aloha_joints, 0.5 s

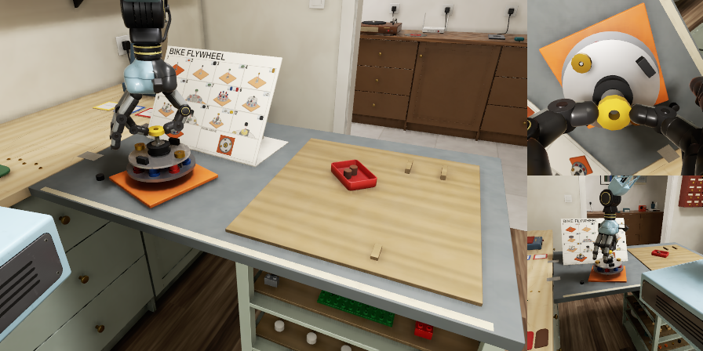R joints 20 40 34 109 -28 42 -98, 677 80 133, -4 5 -100, -61 79 6, 32, tips 0 -30 157, 30 94 176, 0 25 159, -30 95 176. Torso joints 549. Camera -69 -413 474, 84 25 -48, 28 -96 -2
[0.353, 0.695, 0.600, 1.895, -0.488, 0.736, -1.706, 0.21, 0.000, -0.030, 0.157, 0.030, 0.094, 0.176, 0.000, 0.025, 0.159, -0.030, 0.095, 0.176, 0.549]

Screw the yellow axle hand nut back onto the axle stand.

[0.354, 0.693, 0.601, 1.895, -0.487, 0.738, -1.707, 0.11, 0.000, -0.024, 0.155, 0.030, 0.094, 0.176, 0.000, 0.016, 0.156, -0.030, 0.095, 0.176, 0.549]
